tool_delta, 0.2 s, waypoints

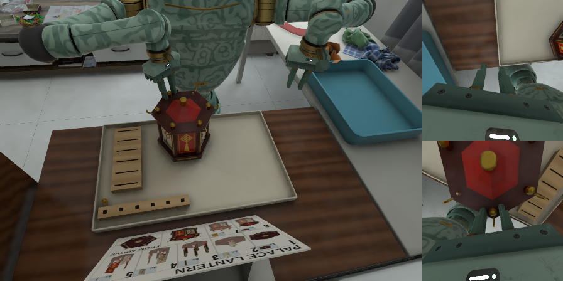R -101 527 578, 14 98 -11, -64 0 -77, 27. L 308 472 590, 1 100 0, -99 1 16, 27. Base. Camera 721, 6 80 59, 100 -7 0

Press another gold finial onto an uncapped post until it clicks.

R500501500500500500499 L500500500 B500500500
